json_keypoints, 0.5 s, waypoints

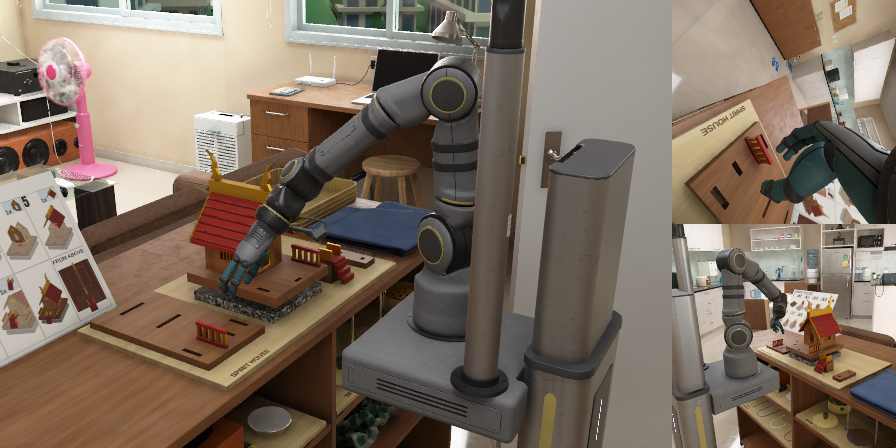R 386 182 126, 41 0 -91, 1 100 0, 38, tips 13 14 104, 20 65 106, 5 64 105. Base. Camera -419 1183 728, 48 -80 -36, -86 -52 0
{"arm": {"points": [337.1, 182.1, 235.9, 386.1, 153.0, 126.4, 386.6, 211.0, 126.5], "thumb": [12.7, 13.8, 104.5], "index": [20.3, 64.6, 105.7], "middle": [4.9, 64.3, 105.1]}, "base": [0.0, 0.0, 0.000]}

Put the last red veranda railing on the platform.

{"arm": {"points": [349.8, 236.7, 191.5, 400.3, 207.4, 82.7, 400.7, 265.3, 82.7], "thumb": [12.8, 13.9, 104.4], "index": [20.3, 63.9, 105.6], "middle": [4.8, 64.4, 105.1]}, "base": [-0.1, 0.0, 0.000]}
